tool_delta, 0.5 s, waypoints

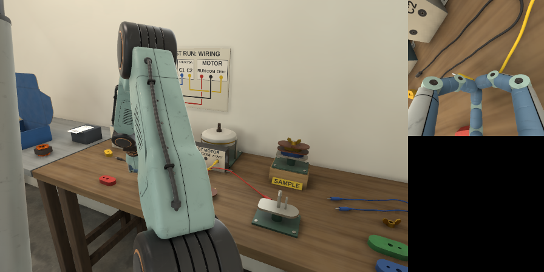R -228 447 846, 6 81 58, -9 58 -81, 1, tips 0 -6 130, 11 2 133, -7 5 133. Base. Camera 489, 0 34 94, 100 -1 0

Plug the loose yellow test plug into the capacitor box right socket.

R493557498496493490499t500503498i489497492m509494493 B500500500
